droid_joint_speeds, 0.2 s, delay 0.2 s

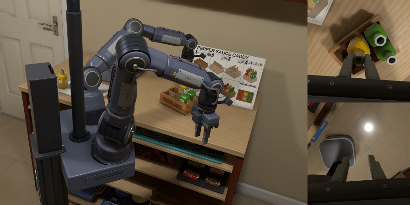R joints -49 1 -61 111 -20 65 -4, 350 -331 241, 0 0 -100, 0 -100 0, 40. L joints 12 54 22 54 -39 78 -6, 629 258 153, 0 0 -100, -31 -95 0, 22. Torso joints 584. Base. Camera -283 -1138 962, 40 77 -50, 90 -42 7

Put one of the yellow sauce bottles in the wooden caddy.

[0.00, 0.00, 0.00, 0.00, 0.00, 0.00, 0.00, 0.64, 0.01, 0.04, -0.02, 0.02, -0.01, -0.06, 0.01, 1.00, 0.000, 0.000, 0.000, 0.00]
